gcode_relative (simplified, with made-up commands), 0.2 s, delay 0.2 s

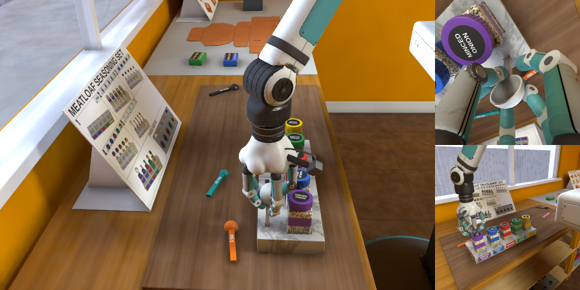R 522 319 113, 0 0 -100, 100 0 0, 8, tips 0 -13 147, 29 -9 147, 8 9 147, -7 8 147, -29 -10 146. Base. Camera 536 989 660, 10 -84 -53, -99 -9 -4

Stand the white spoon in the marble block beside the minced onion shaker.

G91 G1 X0.0 Y0.5 Z-0.2 A0.0 B0.0 C0.0 S0.0
M100 (thumb) 0.0 1.4 0.4
M100 (ring) 1.9 -1.3 -1.5
